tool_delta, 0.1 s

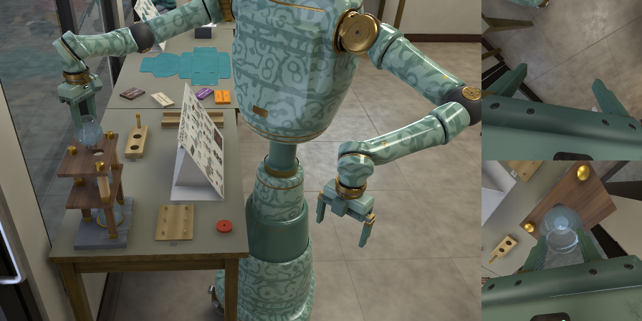R -425 652 1108, 0 100 0, -43 0 -90, 49. L 266 762 795, 0 100 0, 74 0 -67, 110. Base. Camera 1051, 2 58 82, 100 -3 0

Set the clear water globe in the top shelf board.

R505499502500500500490 L500500500 B500500500
